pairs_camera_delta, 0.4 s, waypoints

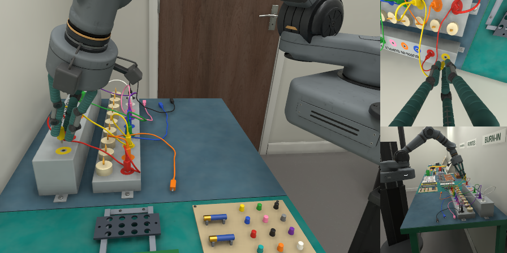R -240 7 588, -41 70 59, 75 62 -21, 14. Base. Camera 415, 6 -90 -44

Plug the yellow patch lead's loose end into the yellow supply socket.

position x=-1 y=+16 z=+10 grip=-14 | base forward=+0 left=+0 turn_left=+0.0
